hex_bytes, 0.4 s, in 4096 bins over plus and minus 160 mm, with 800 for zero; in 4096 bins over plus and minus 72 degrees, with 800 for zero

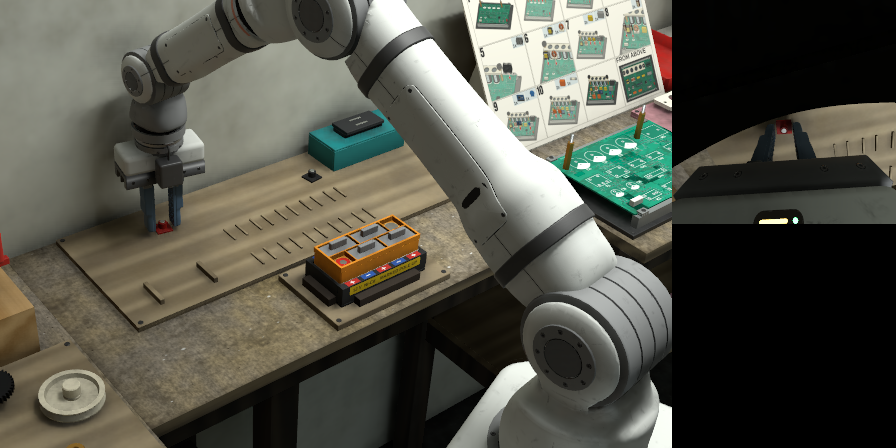R -199 829 1213, -1 100 0, 88 1 48, 25. Camera 848, 3 56 83, 100 -5 0

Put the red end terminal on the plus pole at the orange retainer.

800800800800800800FFE
